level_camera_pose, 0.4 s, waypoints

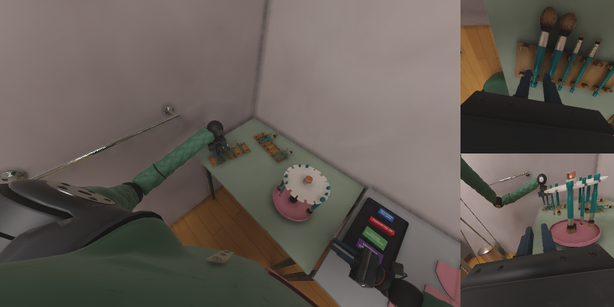R 383 648 105, -74 0 67, 67 0 74, 18. L -82 742 621, 0 100 2, 89 0 45, 25. Base. Camera 1565, 0 77 64, 100 0 0
R596662276426500567567500574018 L479685405500600502589500545025 B500500500

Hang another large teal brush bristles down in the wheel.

L478695408500600500589500546025
